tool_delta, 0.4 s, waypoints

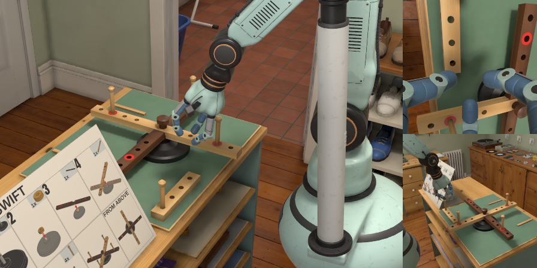R -12 831 1298, -32 94 8, -51 -24 83, 32, tips 0 -24 146, 21 12 147, -20 12 147. Base. Camera 1863, 1 54 84, 100 -2 0

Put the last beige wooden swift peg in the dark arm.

R583450538514500447501t500499500i500500500m500500500 B500500500
